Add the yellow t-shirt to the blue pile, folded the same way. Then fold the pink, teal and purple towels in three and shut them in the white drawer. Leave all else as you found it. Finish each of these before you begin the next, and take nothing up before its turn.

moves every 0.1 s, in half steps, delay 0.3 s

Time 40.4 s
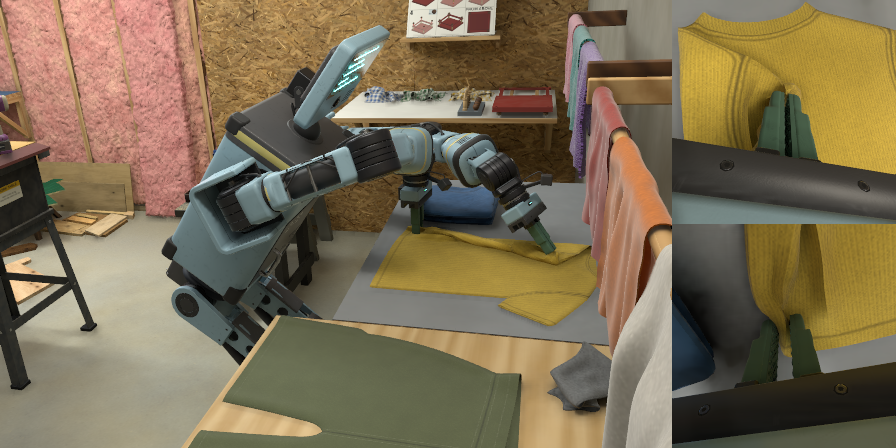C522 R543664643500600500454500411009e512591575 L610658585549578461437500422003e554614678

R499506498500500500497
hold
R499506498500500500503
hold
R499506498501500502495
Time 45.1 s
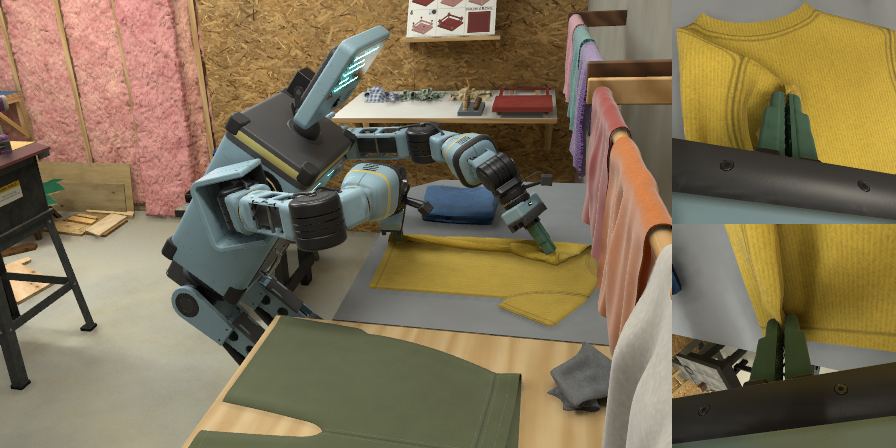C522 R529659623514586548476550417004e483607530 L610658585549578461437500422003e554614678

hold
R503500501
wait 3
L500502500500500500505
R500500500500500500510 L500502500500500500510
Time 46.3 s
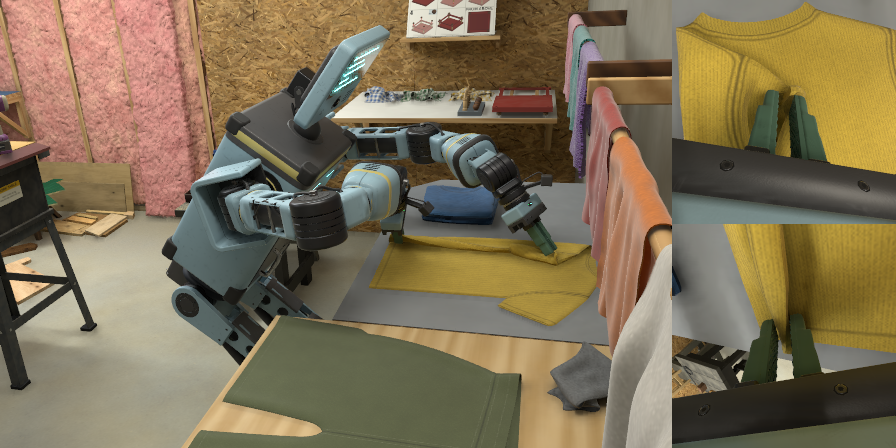C522 R529659623514587548476550417008e483607530 L610658585549578461437500422019e554615678

R497498491 L497500491
R494498483 L497500484
R493498473 L493500475500500500505
R490496465e466498482 L491498474
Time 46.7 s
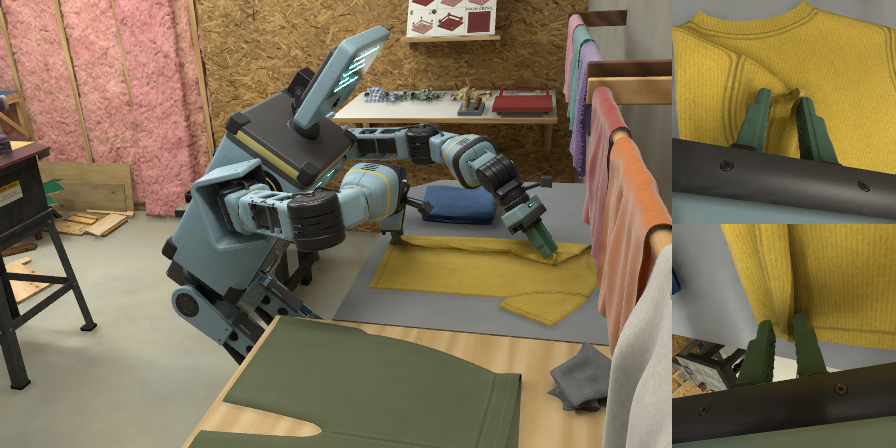C522 R529659621514587548475550417019e482607529 L610658584549578461437500422026e553615676

R489494464500500500506 L491494480
R493486462 L494480496500500500500
R499476462501500502504 L493462509
R504464458 L488446521
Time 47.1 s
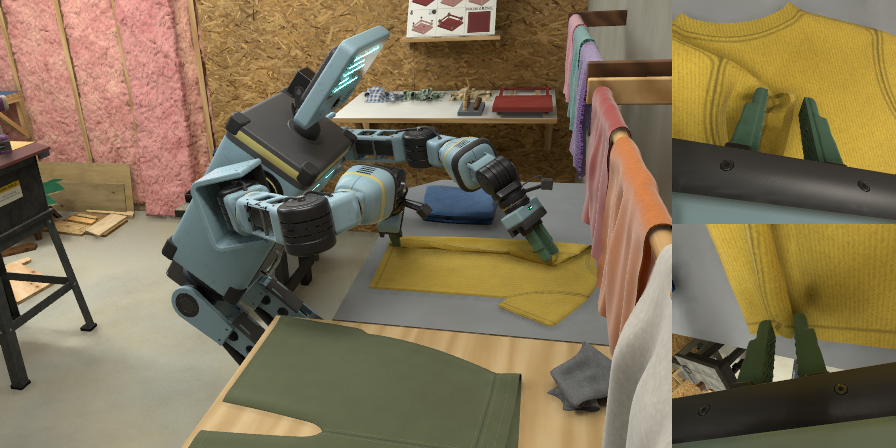C522 R527658615514587548476550417019e475607525 L609658579549578461437500422031e550616671

R507458455498502501500 L485440529500500500503
R511464447491502499500 L483448536501498502500
R513470442482504498503 L481462541502494506500e513464544
R514476438475504496500 L481470549505492507500e512462547
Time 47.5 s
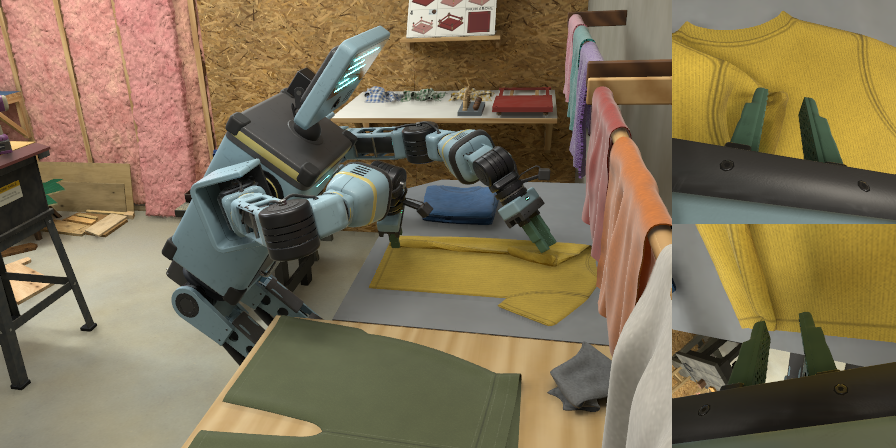C522 R527652606514587548475550417029e468607522 L606649581549578460437500423032e553610677

R515478433473506495500 L483474559505492507500
R518480430473506497500 L482476570505492507500
R520480429473506497500 L482478574505494507500
R521482429473506497500e492480503 L482482581505494507500
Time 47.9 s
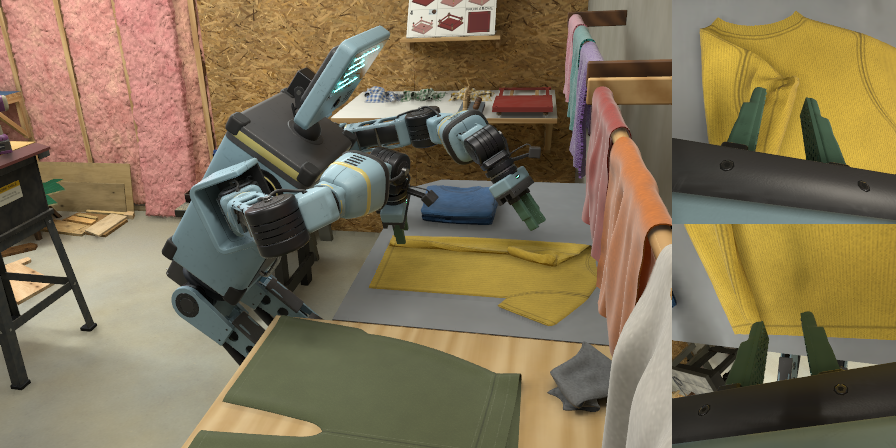C522 R529646594517592535474539412032e464603522 L602641591548580464440500420034e556602687

R521484429473504497503e492480503 L483484583503492508500
R522484431475504496500e499490503 L483486584503492508500
R523486433478504497500e504508499 L483490584505494507500
R522490435480504498500 L483494584504496505500
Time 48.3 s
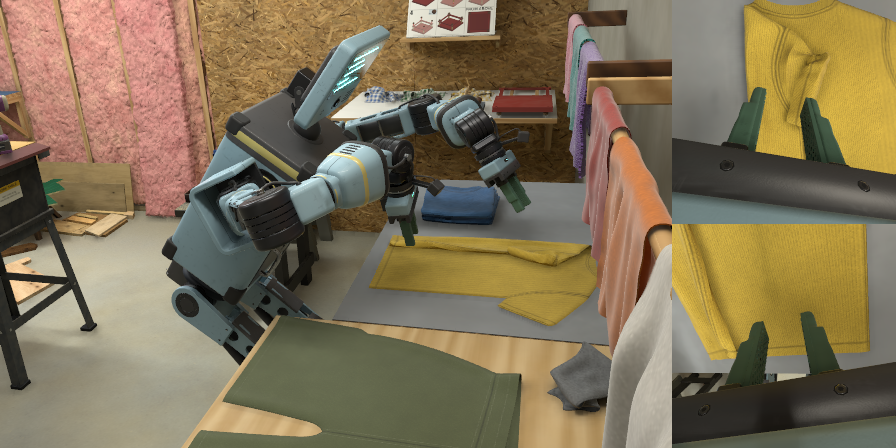C522 R533641578521596516470522407032e462599522 L598636608546583469445500417034e560598703

R520492438482504498500 L486496579504494505500e499490568
R519492445482504498500 L487498572504494505500e496492565
R515494452484504497500 L489500563e496498554
R509496471 L493500539
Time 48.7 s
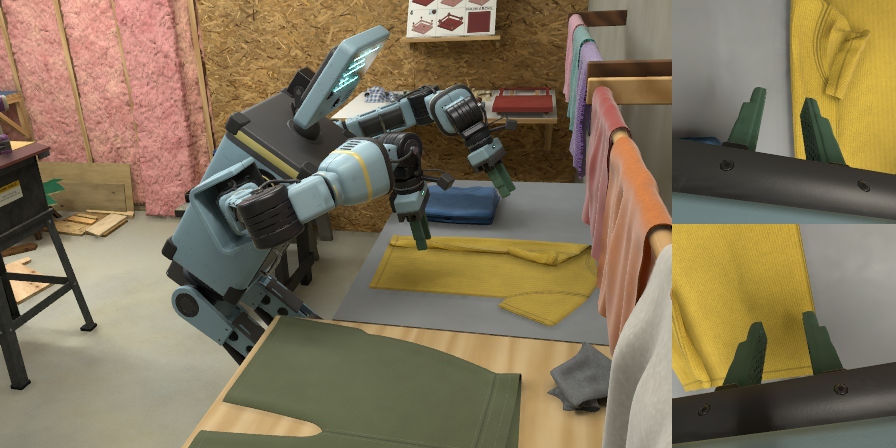C522 R538639563523597501468508406035e462600522 L595634626544585473448499414034e560596719

L498500513501498502500
L500500500
L499500498
hold
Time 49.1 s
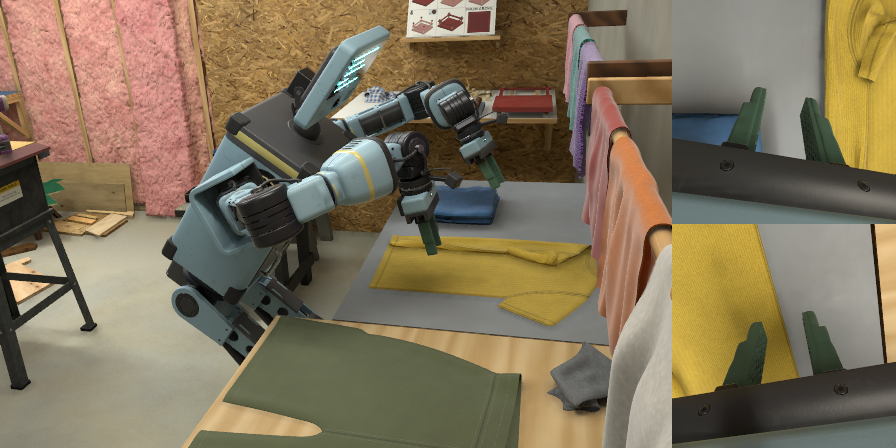C522 R541638555524597492466501406035e462600522 L593634637544586475451500413034e560596727

hold
L501500502
R501500502 L499498504
hold
hold
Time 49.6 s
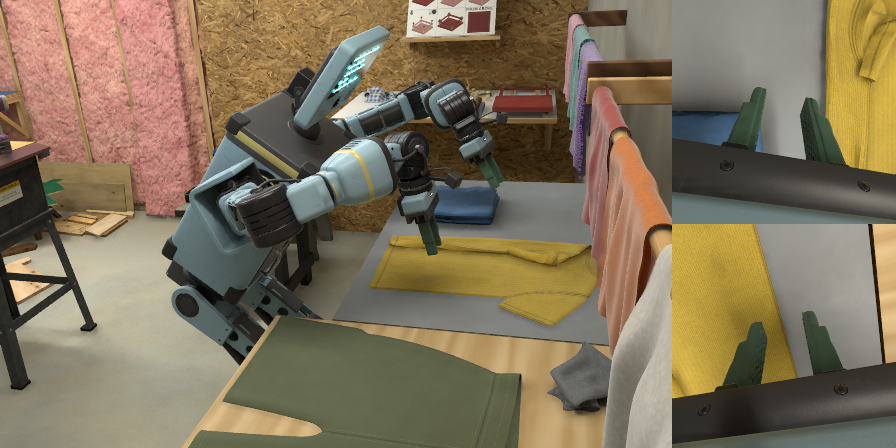C522 R540638555524597492466501406035e462600522 L593634637543587475451500413034e560596727

hold
B500499500
B500495500
B500489500
B500482500
